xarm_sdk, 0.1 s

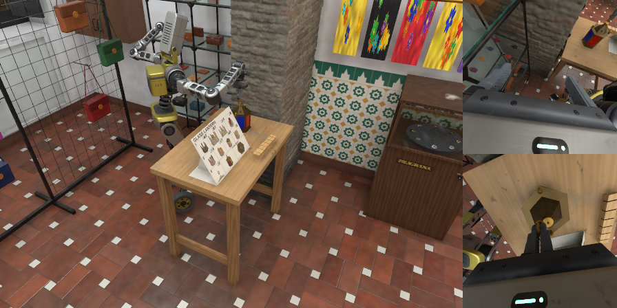R 417 -331 238, 0 1 -100, 60 -80 -1, 5. L 205 335 406, 66 -41 -63, -58 -81 -9, 110. Base. Camera -317 -2187 1223, 28 76 -59, 94 -35 -1
right.set_servo_cartesian([417.3, -331.3, 237.7, -179.7, -0.1, 37.2])
right.set_gripper_position(36)
left.set_servo_cartesian([204.7, 334.6, 405.9, -172.3, -50.4, -41.7])
left.set_gripper_position(850)
base.move(0.0, 0.0, 0.0)

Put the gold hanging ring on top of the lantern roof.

right.set_servo_cartesian([421.1, -348.1, 243.3, -179.9, 0.0, 40.2])
right.set_gripper_position(0)
left.set_servo_cartesian([204.7, 334.7, 405.9, -172.3, -50.4, -41.7])
